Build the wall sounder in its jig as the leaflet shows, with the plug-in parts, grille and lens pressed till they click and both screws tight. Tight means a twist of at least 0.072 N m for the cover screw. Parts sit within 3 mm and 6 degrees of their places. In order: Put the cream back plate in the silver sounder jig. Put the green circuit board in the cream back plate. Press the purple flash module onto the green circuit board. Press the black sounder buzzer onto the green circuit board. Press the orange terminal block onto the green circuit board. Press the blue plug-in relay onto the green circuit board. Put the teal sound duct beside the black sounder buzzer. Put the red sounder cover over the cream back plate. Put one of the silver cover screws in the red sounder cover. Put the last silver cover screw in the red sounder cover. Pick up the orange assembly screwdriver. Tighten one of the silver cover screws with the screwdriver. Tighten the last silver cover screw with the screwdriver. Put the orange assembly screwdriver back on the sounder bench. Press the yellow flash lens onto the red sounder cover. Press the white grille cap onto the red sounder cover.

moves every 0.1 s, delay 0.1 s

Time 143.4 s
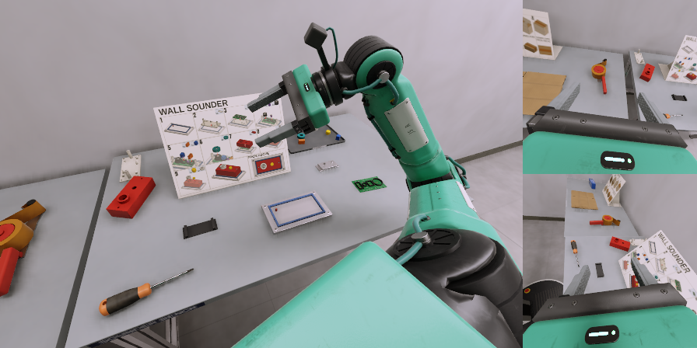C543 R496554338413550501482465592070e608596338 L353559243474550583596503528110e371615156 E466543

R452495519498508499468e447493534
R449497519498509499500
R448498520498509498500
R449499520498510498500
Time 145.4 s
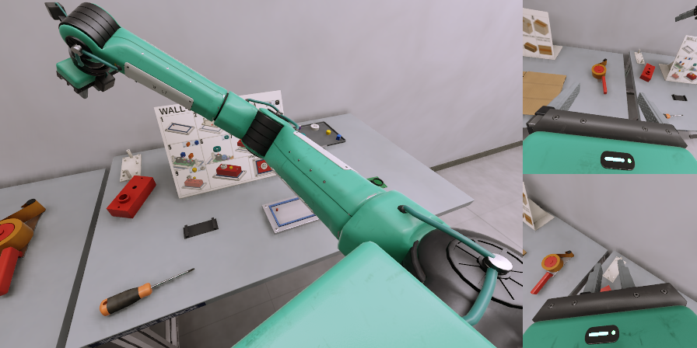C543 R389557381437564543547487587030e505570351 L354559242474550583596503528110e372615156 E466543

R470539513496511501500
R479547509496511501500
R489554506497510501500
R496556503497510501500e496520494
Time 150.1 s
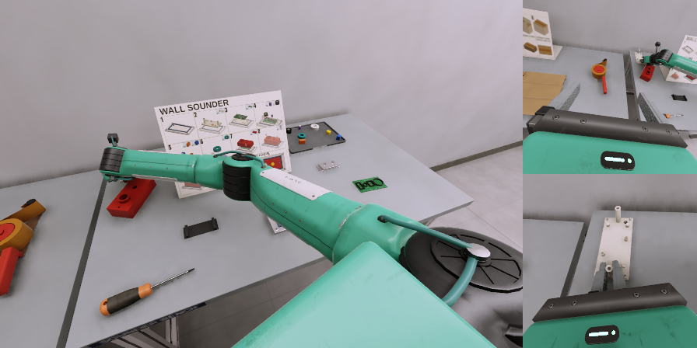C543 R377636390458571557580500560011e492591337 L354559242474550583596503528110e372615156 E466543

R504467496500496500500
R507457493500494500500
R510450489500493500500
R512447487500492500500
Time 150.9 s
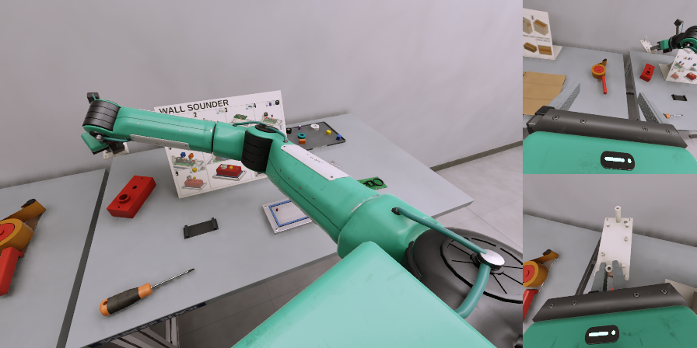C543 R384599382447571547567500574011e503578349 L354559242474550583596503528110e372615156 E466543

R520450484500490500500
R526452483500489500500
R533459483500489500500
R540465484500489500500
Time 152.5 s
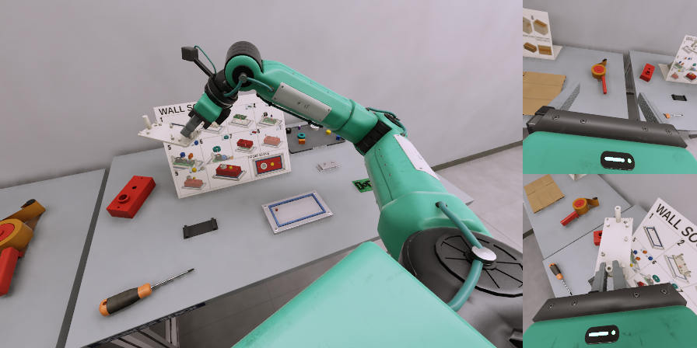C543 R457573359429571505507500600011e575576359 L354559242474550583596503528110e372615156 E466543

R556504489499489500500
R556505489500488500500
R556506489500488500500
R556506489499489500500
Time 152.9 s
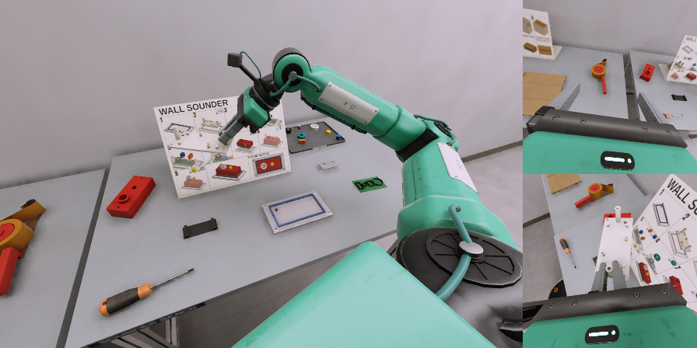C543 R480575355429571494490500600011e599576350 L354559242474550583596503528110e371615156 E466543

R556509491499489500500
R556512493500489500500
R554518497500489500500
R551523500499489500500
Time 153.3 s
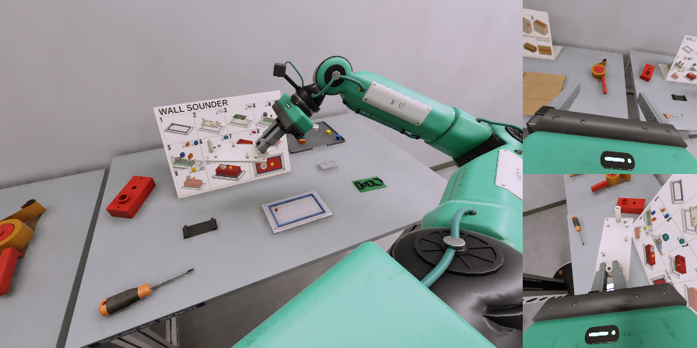C543 R503579351431571482475500597011e621570334 L354559243474550583596503528110e371615156 E466543

R547529505499490500500
R543534509500490500500
R537539512500490500500
R532543515500490500500
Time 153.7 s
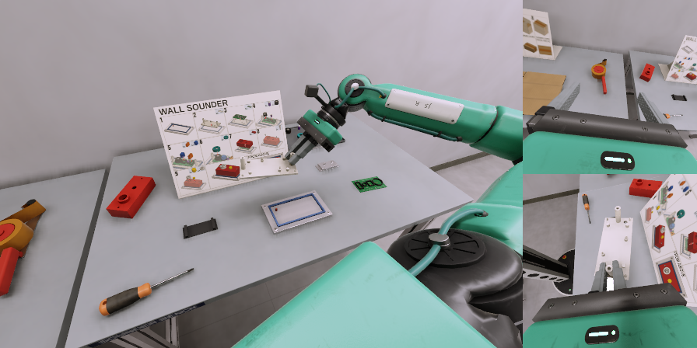C543 R521592355435570471460500592011e634559320 L353559243474550583596503528110e371615156 E466543

R528545516501491499500
R526544516501491499500
R522542514500492500500
R518539511500493500500
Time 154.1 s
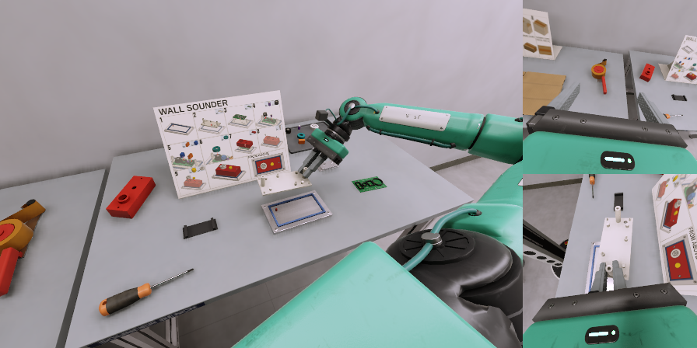C543 R533611362440571463448500585011e634559319 L353559243474550583596503528110e371615156 E466543

R511530506501495500500
R506519502501497500500
R502509500
R501502499
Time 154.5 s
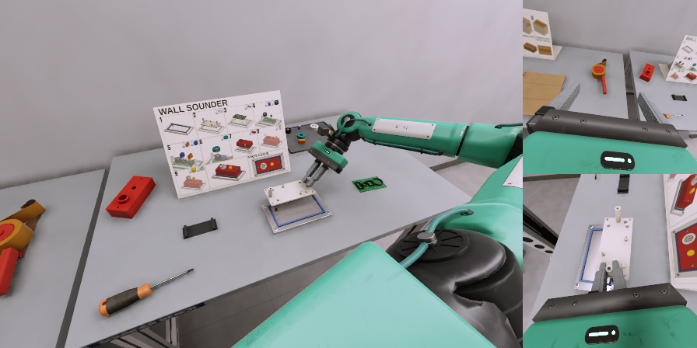C543 R537623364442570459442500582011e632562322 L354559243474550583596503528110e371615156 E466543

hold
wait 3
R499499499
hold
R499499499
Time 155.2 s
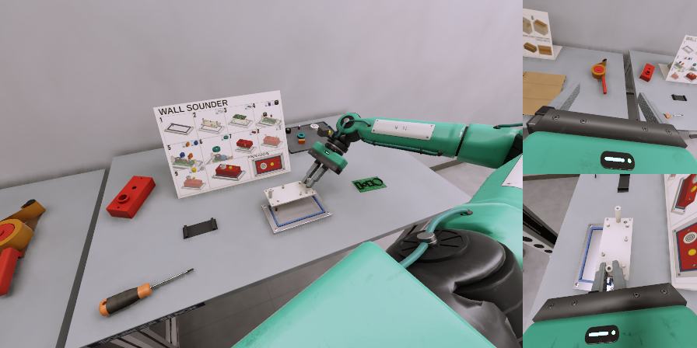C543 R537623364442571459442500582011e632563322 L354559243474550583596503528110e371615156 E466543

hold
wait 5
R504502490500500499500
R508505480500499499500
R510506475500499499500
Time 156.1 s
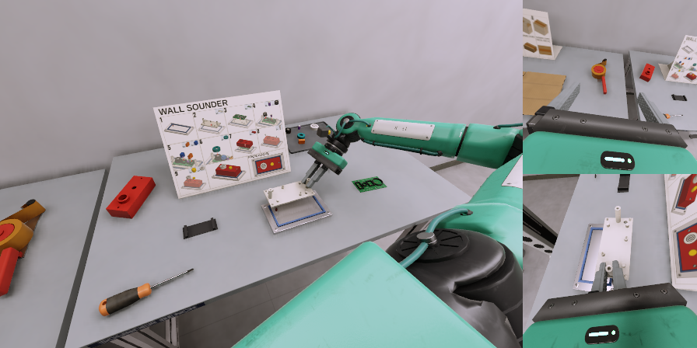C543 R537624363443571459442500582011e632562322 L354559243474550583596503528110e371615156 E466543

R509507476499499499500
R506510483499499499500
R503512492
R501511497
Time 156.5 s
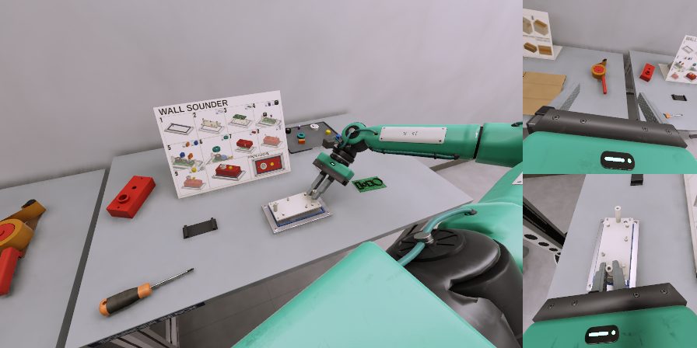C543 R540627355444572458441502581011e635557318 L354559243474550583596503528110e371615156 E466543

R501509499
R500509499
R500508499
hold
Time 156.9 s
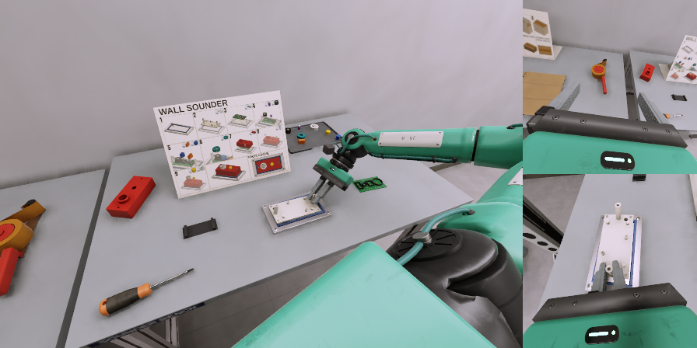C543 R540631354443571458441501581011e634557319 L353559243474550583596503528110e371615156 E466543

R501504498
R501504498
hold
R501503498
R501496498
R501490498
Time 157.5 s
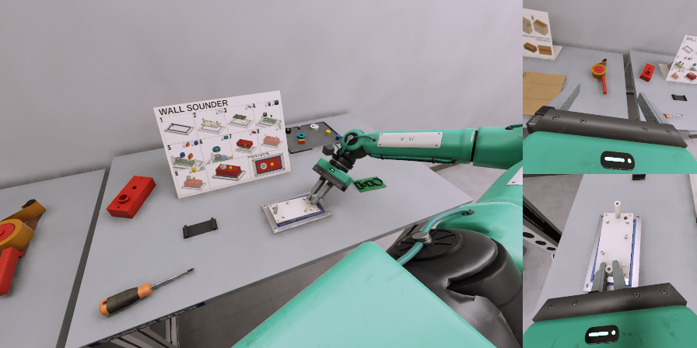C543 R540632355443571458441500581011e634558319 L353559243474550583596503528110e371615156 E466543

R504487500500501500500
R506489502500502503500
R505494502500501503500
R502497501500500502500
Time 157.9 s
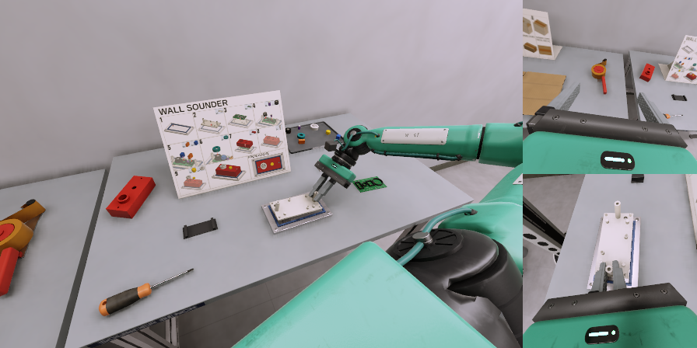C543 R542628355443571459442501582011e635555317 L354559243474550583596503528110e371615156 E466543

hold
hold
hold
hold
hold
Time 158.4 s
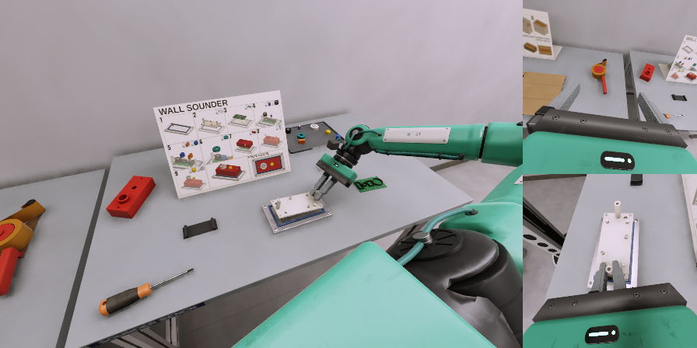C543 R542628355442570459442500582011e635555317 L353559243474550583596503528110e371615156 E466543

R501501499502500497500
R501502499503500494500
R500503499503500495500
R500504499502500497500
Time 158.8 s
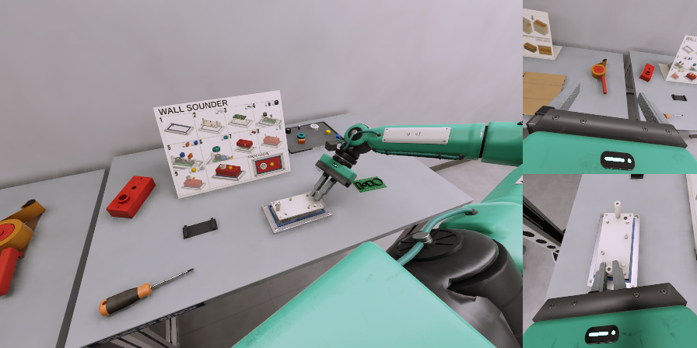C543 R542628355446574461442501582011e635555317 L353559243474550583596503528110e371615156 E466543

R500505499
R501506499
R501507499
R501506499
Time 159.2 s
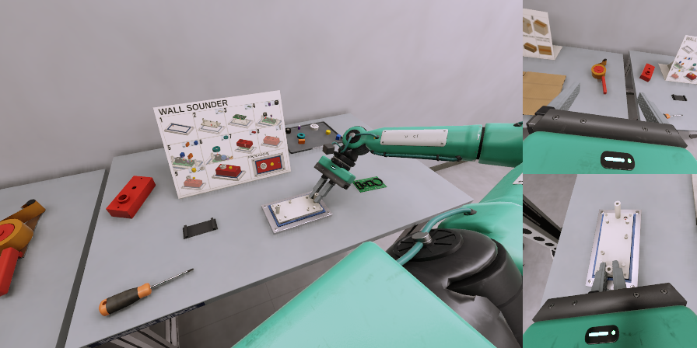C543 R542631355447576462442501582011e635555317 L353559243474550583596503528110e371615156 E466543

R500503499
hold
hold
hold
R500501499500500500512
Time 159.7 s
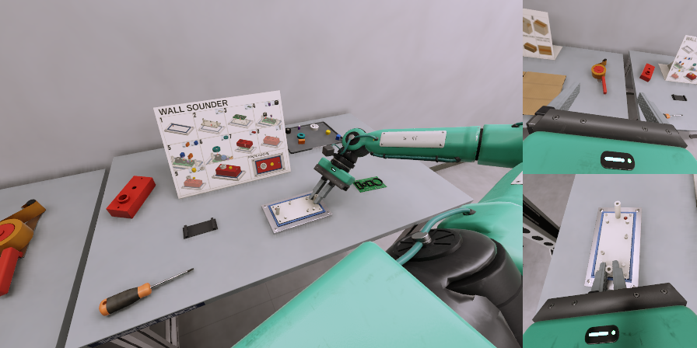C543 R542632355447576462442500582011e635556318 L353559243474550583596503528110e371615156 E466543

hold
hold
hold
hold
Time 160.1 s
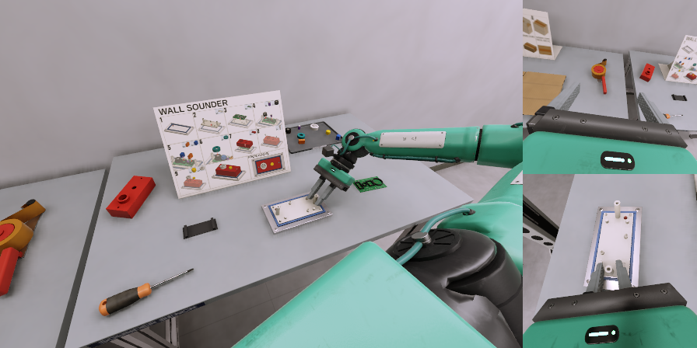C543 R542633355447576462442500582023e635556318 L353559243474550583596503528110e371615156 E466543

hold
R501492499
R501485499
R500480499500502500500e504497494
R500479500500505500500e505494491
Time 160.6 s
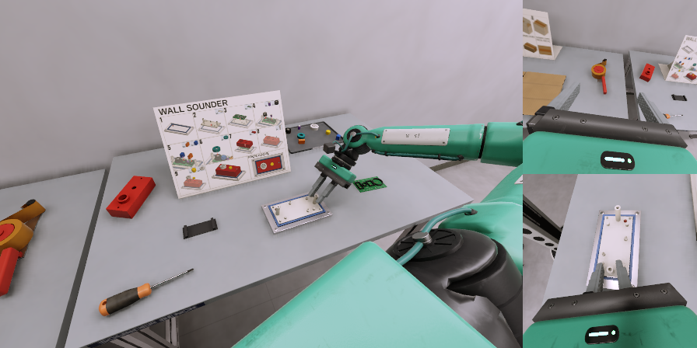C543 R543629355447576462443500582023e635555317 L354559243474550583596503528110e371615156 E466543

R503482503500511500500
R508488505499517500531
R510491507500520501500
R512495507500519501500
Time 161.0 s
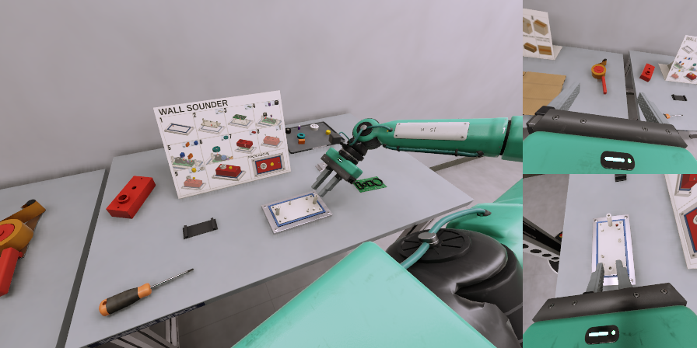C543 R544623357441576472459501591034e638550311 L354559243474550583596503528110e371615156 E466543

R513498508500519500500
R513500508500520500500
R513500508500520500500
R513500508500520501500
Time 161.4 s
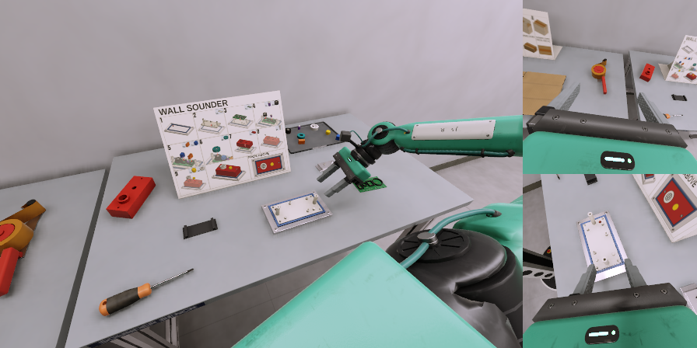C543 R549622361435575490486501599054e640541304 L353559243474550583596503528110e371615156 E466543

R513500507501520501500
R513501507501520500500
R513501507500519500500
R513501508500519500500
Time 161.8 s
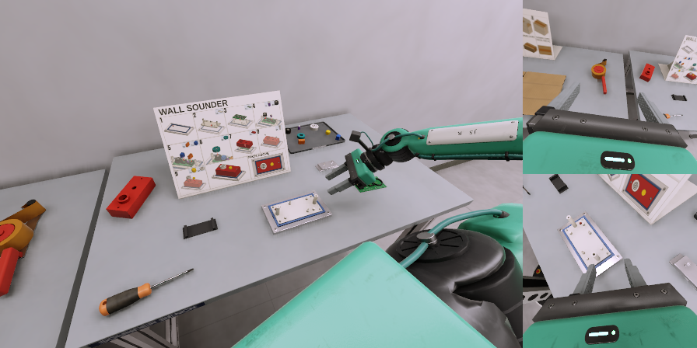C543 R555623364434575510515500599054e641535298 L353559243474550583596503528110e371615156 E466543

R513501507500519500500
R513502506501520500500
R513502507501520500500
R513501507500520501500
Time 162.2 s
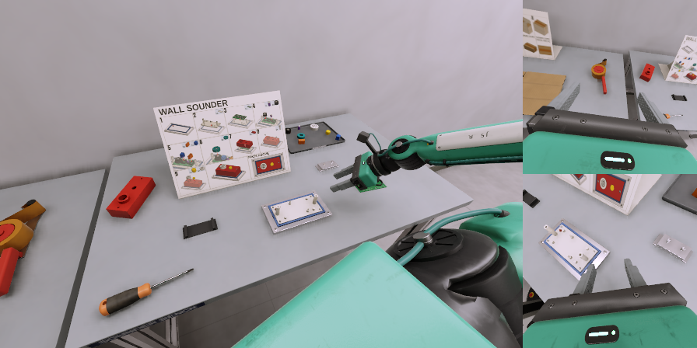C543 R560624368440575528543500590054e640528294 L353559243474550583596503528110e371615156 E466543

R514501507500519501500
R514502506501519500500
R514501506501520500500
R514501506501520500500
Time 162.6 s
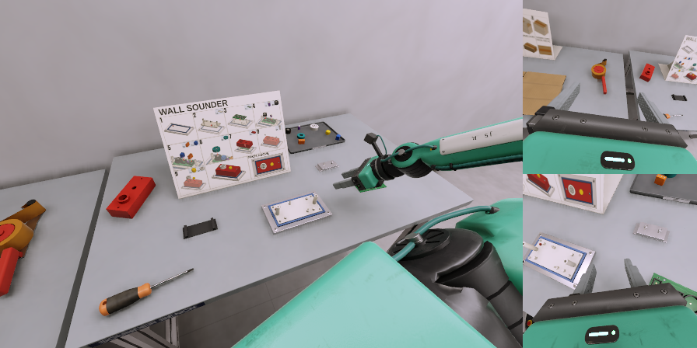C543 R565625371449574544566500575054e636520295 L353559243474550583596503528110e371615156 E466543

R515501506501520500500
R515501505500519500500
R515501505500520500500
R515502505501520499500
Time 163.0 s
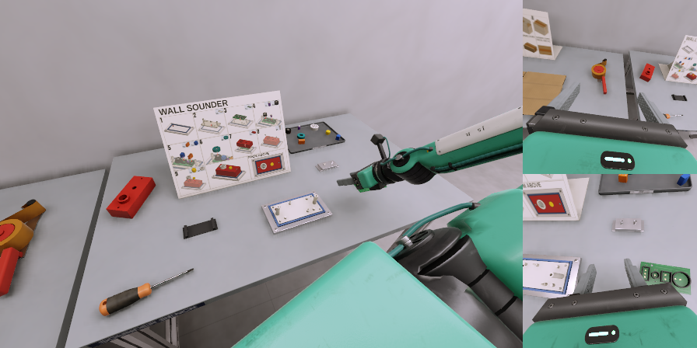C543 R571625374464574557585501553054e629511301 L353559243474550583596503528110e371615156 E466543

R515502505501520499500
R515501505501519500500
R515501504501519500500
R515501504501519500500
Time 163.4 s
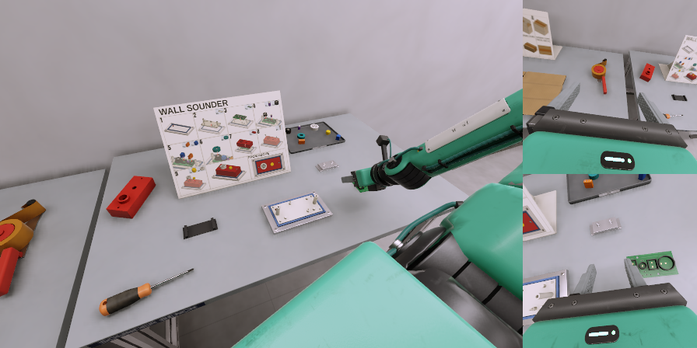C543 R577626377482573566596500526054e621506308 L353560243474550583596503528110e371615156 E466543

R516501504500520500500
R516501504500520499500
R516501504501520499500
R515502503501519500500e486500516
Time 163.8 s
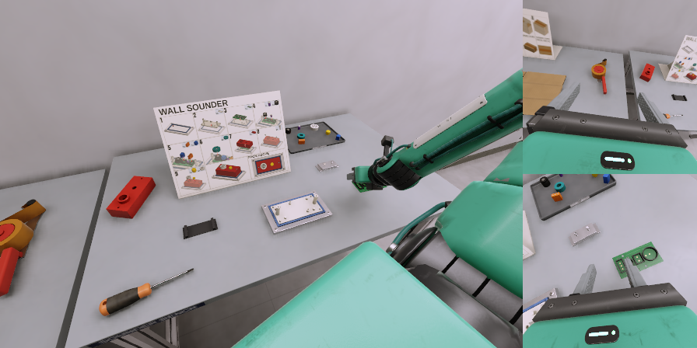C543 R583627379502573569600500498054e615504314 L353559243474550583596503528110e371615156 E466543

R516502503501519500500e487500516
R516501503501520499500e488501515
R516501503500520499500
R516502503500519499500
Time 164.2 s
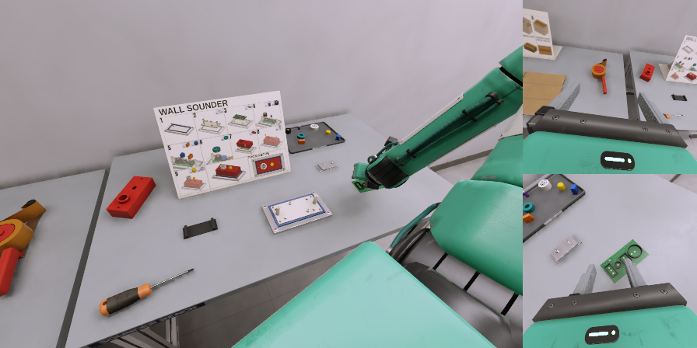C543 R590628380521572566595500469054e610505320 L353560243474550583596503528110e371615156 E466543

R516501503501519499500
R516501502501520500500
R516502502500520500500
R517502503500519499500
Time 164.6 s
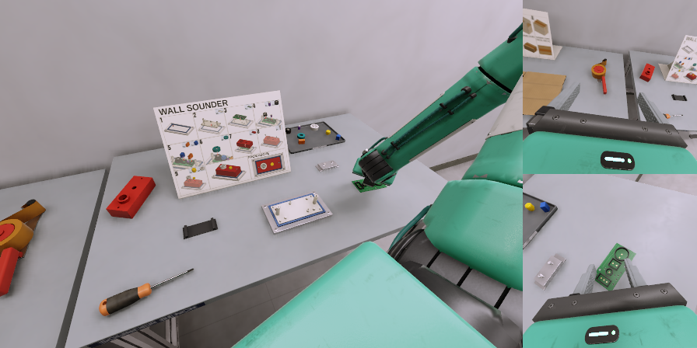C543 R596629382540572558582500443054e606506325 L354559243474550583596503528110e371615156 E466543

R517502502501519499500
R517502502501520499500
R516501502500518499500
R514501502500516500500
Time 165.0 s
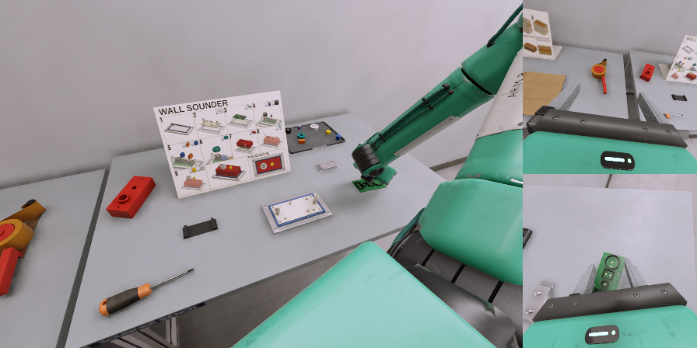C543 R603631384555571544563500422054e604509329 L354559243474550583596503528110e371615156 E466543

R511501501500512500500
R508501500500508500500
hold
hold
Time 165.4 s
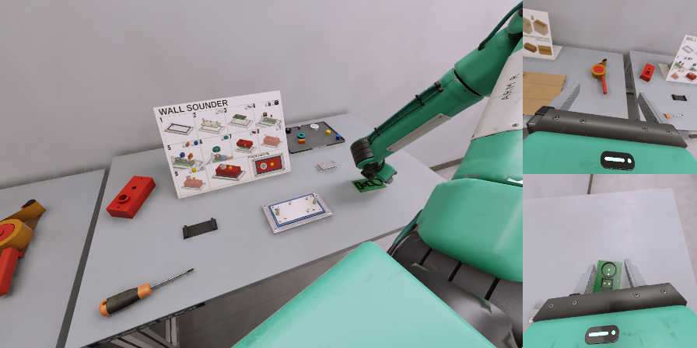C543 R607631384561571535550500413054e604511331 L354559243474550583596503528110e371615156 E466543

hold
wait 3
R502508503501500500494e500508506
R504516507502500501500e503516509
R503518506
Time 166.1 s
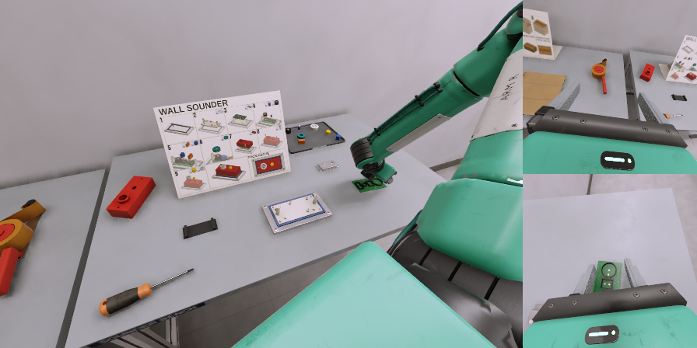C543 R607632385561571535550500413053e604512332 L354559243474550583596503528110e371615156 E466543

R502514502
R501508500
hold
hold
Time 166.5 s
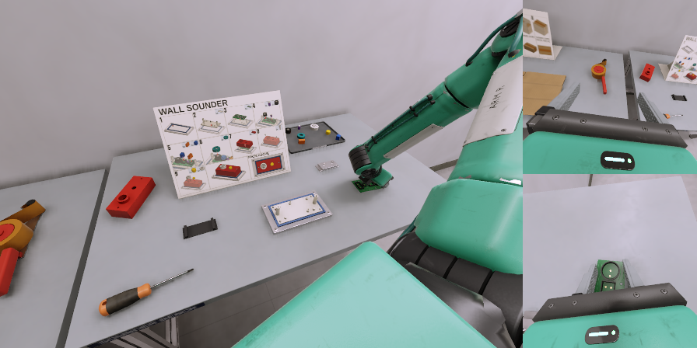C543 R608639387560571536550501413048e606518334 L354559243474550583596503528110e371615156 E466543

R500499499500500500460
R500499499500500500460
R501499499500500500460
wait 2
R500499499
R500499499500500500460
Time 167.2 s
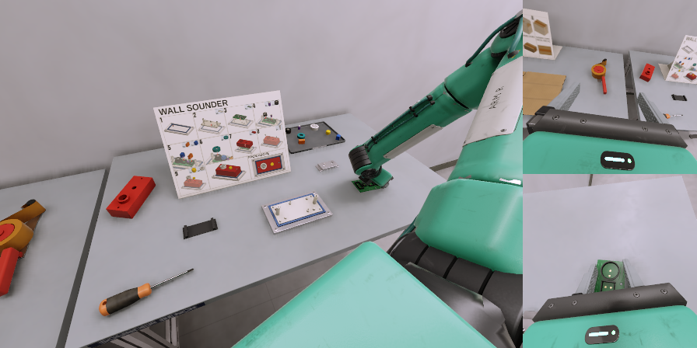C543 R608639387560571536550501413040e606518334 L354559243474550583596503528110e371615156 E466543

hold
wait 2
R500491500500498500500
R499484500500496500500
R494481499500490501500
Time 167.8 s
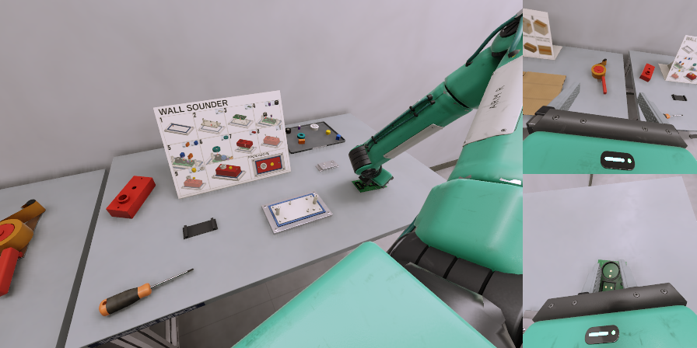C543 R608638387560571536551501414034e606517333 L354559243474550583596503528110e371615156 E466543

R489483497500485501500
R484486496500482500500
R482489495500481500500
R481492495500480500500
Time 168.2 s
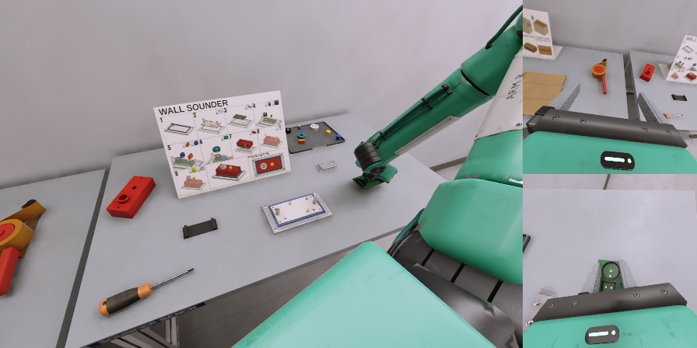C543 R604631386552571547567501425034e605509329 L354559243474550583596503528110e371615156 E466543

R480493495500480500500
R480494495500480500500
R481495494500480501500
R481496494500480501500
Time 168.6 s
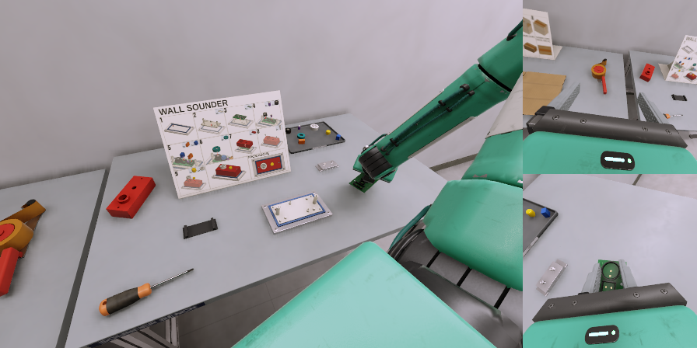C543 R595628384536571560585501448034e606505324 L354559243474550583596503528110e371615156 E466543

R481496494500481501500
R481496494500481500500
R481496494500480500500
R481496494500480501500
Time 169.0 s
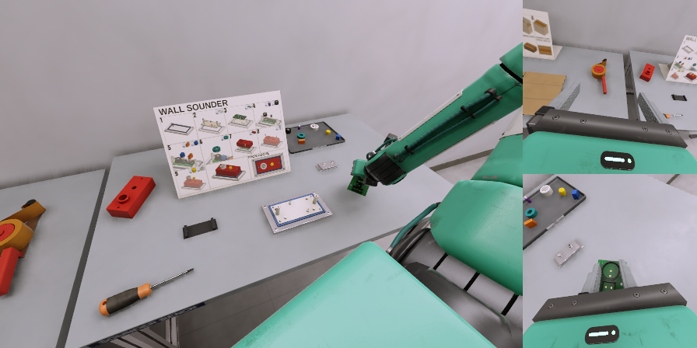C543 R587626382518571568597501474034e610504319 L354559243474550583596503528110e371615156 E466543

R481496494500480501500
R481496494500480500500
R482497493500481500500
R482497493500481501500
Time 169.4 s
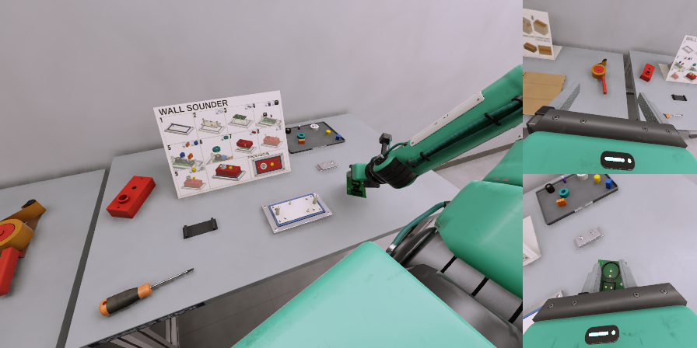C543 R579625379497571570600501504034e614503314 L353559243474550583596503528110e371615156 E466543

R482496493500480501500
R482496492500480501500
R482496492500480501500
R482496492500480500500
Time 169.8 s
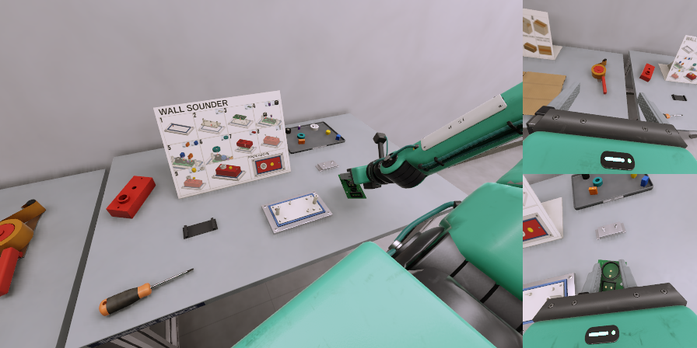C543 R572624376477571567595501532034e620505308 L353559243474550583596503528110e371615156 E466543

R482496492500480500500
R482496492500480501500
R483496492500481501500
R483496491500480500500
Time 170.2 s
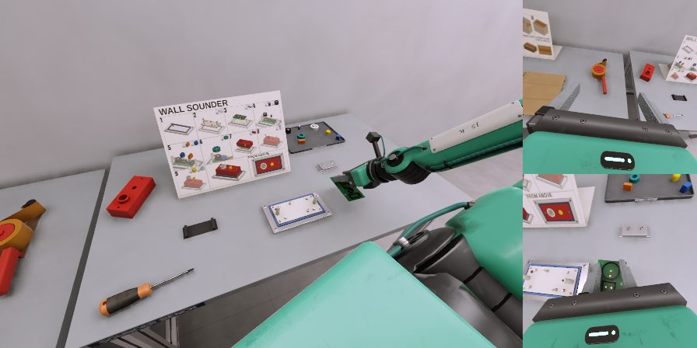C543 R564622373459571557582501558034e627510302 L353559243474550583596503528110e371615156 E466543

R482497490500480500500
R482496491500480501500
R483496491500480501500
R483496490500480500500
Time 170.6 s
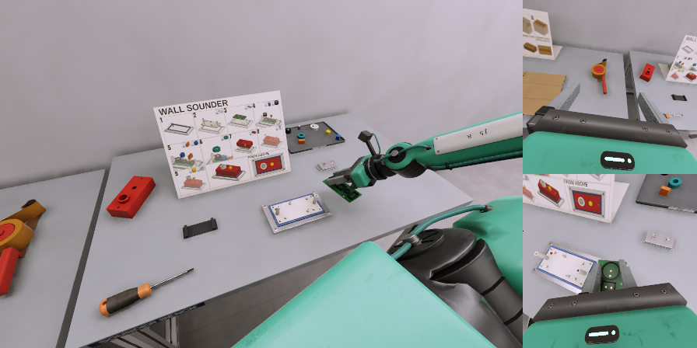C543 R557621369444571543562501579034e635520296 L353559243474550583596503528110e371615156 E466543

R483496490500481500500
R483496490500481500500
R484496490500480500500
R484496489500480501500
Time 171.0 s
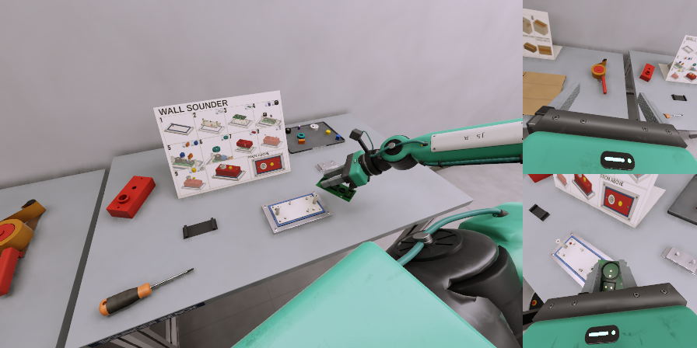C543 R550619365434571526537501593034e640530296 L353559243474550583596503528110e371615156 E466543

R484496489500480501500
R484496489500480500500
R483496489500480500500
R483496489500481500500
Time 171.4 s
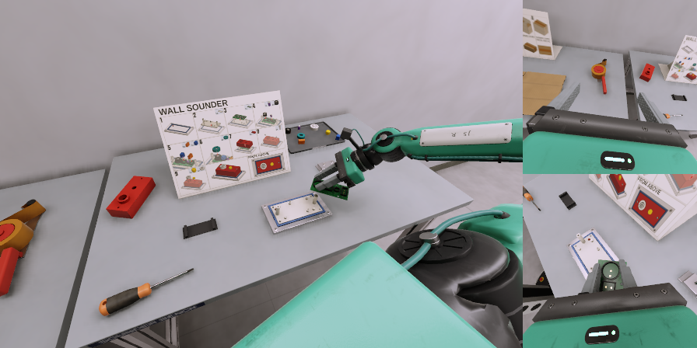C543 R543618361430571505508501600034e641538300 L353559243474550583596503528110e371615156 E466543

R484496489500481501500
R484496489500480501500
R483496489500480500500
R483498488500480500500
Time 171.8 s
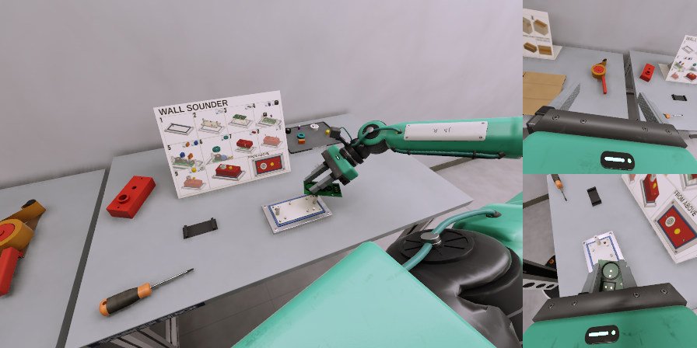C543 R536617357430570485480501598034e640546307 L353559243474550583596503528110e371615156 E466543

R483500488500481500500
R484502488500482500500
R487505490500484500500
R492507493500488500500
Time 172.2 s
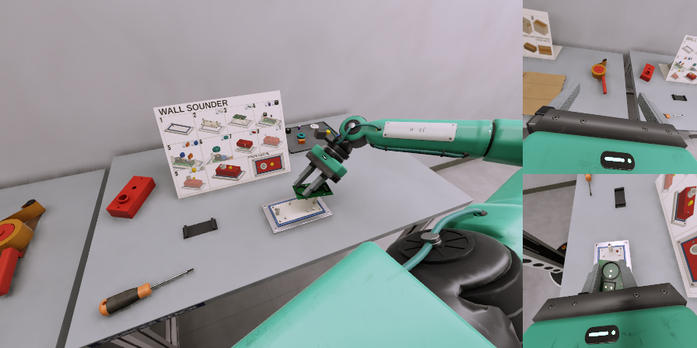C543 R529617352438571466453501588034e636556317 L353559243474550583596503528110e371615156 E466543

R496507496500493500500
R499504498
R501501499500499500500
R501499499
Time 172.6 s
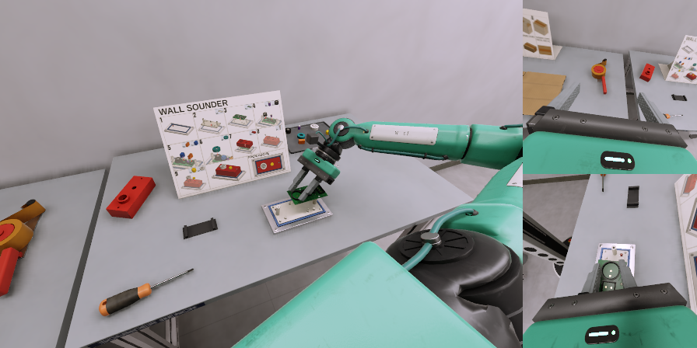C543 R526620350442571459443501582034e633561321 L354559243474550583596503528110e371615156 E466543

hold
R500499499
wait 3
R490502494501500501500
R481505490502500501500
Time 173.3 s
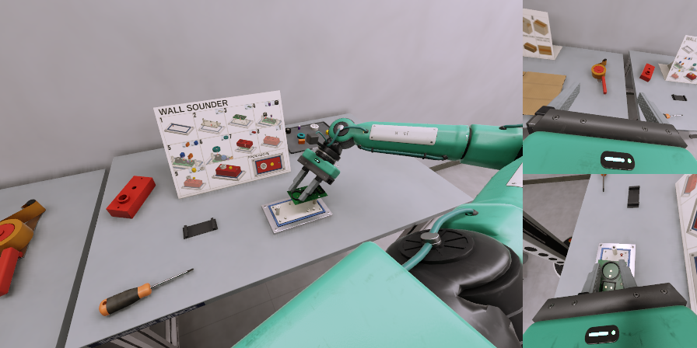C543 R526620350442571459443501582034e633561321 L354559243474550583596503528110e371615156 E466543

R482510491502500501500
R489514494
R496516496
R499516498
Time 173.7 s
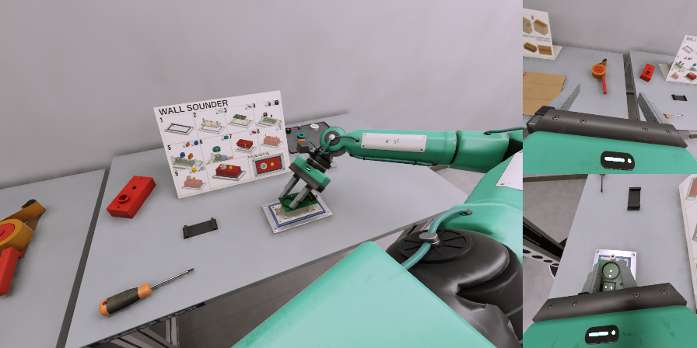C543 R520625347442571460442499582034e631565324 L354559243474550583596503528110e371615156 E466543

R501513499
R501510499
R501508499
R500507499
